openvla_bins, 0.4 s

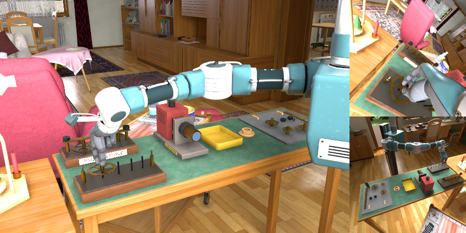R -216 128 1017, 1 94 33, -45 -29 84, 3, tips 15 36 124, 24 54 126, 6 54 125, -10 43 56, -22 41 51. Base. Camera 553, -1 -94 -34

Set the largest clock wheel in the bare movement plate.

128 136 131 128 128 128 1 127 128 127 128 128 128 128 130 129 128 128 128 128 128 128 128 128 128
